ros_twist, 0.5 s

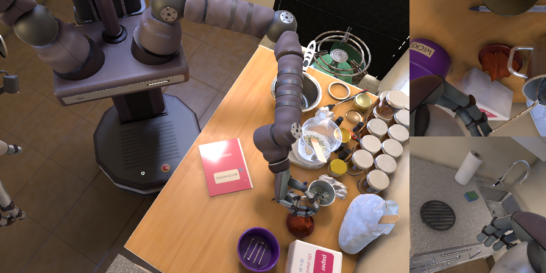R 577 -194 1257, 0 0 -100, 100 0 0, 114, tips 15 -24 137, 21 109 141, 4 109 141, -13 110 136, -28 111 118. L 709 477 902, 80 60 -1, -39 54 75, 0, tips 15 -35 139, 23 -48 140, 6 -48 139, -9 -37 58, -23 -35 52. Camera 851 97 1833, -43 12 -89, 25 97 1

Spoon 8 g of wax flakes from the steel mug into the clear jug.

right_twist: {linear: {x: 0.000, y: 0.001, z: 0.000}, angular: {x: 0.00, y: 0.00, z: 0.00}}
right_gripper: {position: 0.114}
right_thumb: {thumb_x: 0.000, thumb_y: 0.000, thumb_z: 0.000}
right_index: {index_x: 0.000, index_y: 0.000, index_z: 0.000}
right_middle: {middle_x: 0.000, middle_y: 0.000, middle_z: 0.000}
right_ring: {ring_x: 0.000, ring_y: 0.000, ring_z: 0.000}
right_little: {little_x: 0.000, little_y: 0.000, little_z: 0.000}
left_twist: {linear: {x: -0.010, y: 0.014, z: -0.042}, angular: {x: -0.12, y: -0.11, z: 0.01}}
left_gripper: {position: 0.000}
left_thumb: {thumb_x: 0.000, thumb_y: 0.000, thumb_z: 0.000}
left_index: {index_x: 0.000, index_y: 0.000, index_z: 0.000}
left_middle: {middle_x: 0.000, middle_y: 0.000, middle_z: 0.000}
left_ring: {ring_x: 0.000, ring_y: 0.000, ring_z: 0.000}
left_little: {little_x: 0.000, little_y: 0.000, little_z: 0.000}
